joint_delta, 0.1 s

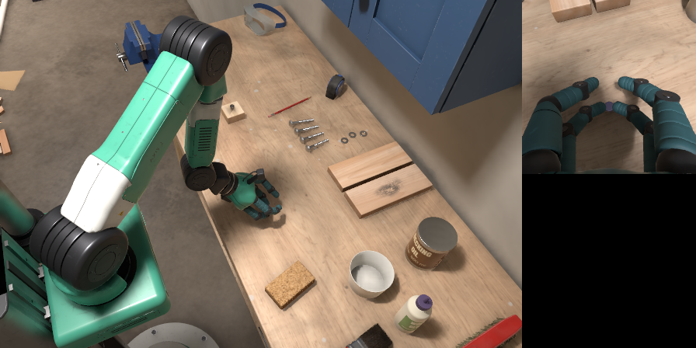R joints -32 58 139 -141 56 -75, 479 107 43, 66 -20 -72, -29 -96 0, 24, tips 18 -20 146, 18 20 146, -18 12 144, -18 -12 144. Torso joints 936. Camera 204 -412 988, 25 53 -81, 91 -42 1

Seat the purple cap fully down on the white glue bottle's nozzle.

R500500500500500500501t500500500i500500501m500485492r500516492
